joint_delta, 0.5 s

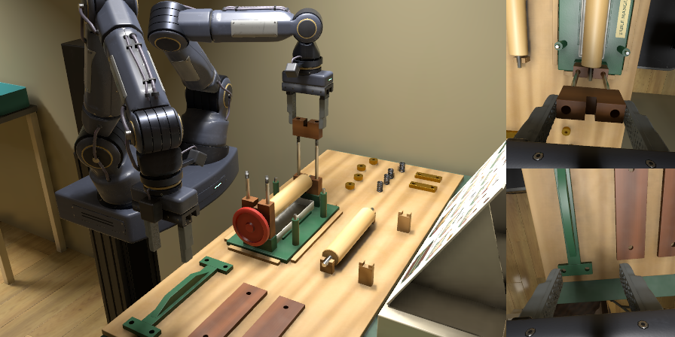R joints -27 26 -62 97 6 59 57, 415 -395 168, 0 -1 -100, 100 0 0, 62. L joints -74 66 -101 95 47 89 64, 427 104 246, 0 0 -100, -100 0 0, 69. Torso joints 551. Base. Camera 995 -989 691, -50 76 -42, 84 54 -5

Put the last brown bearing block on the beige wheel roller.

L501506509514507484495487
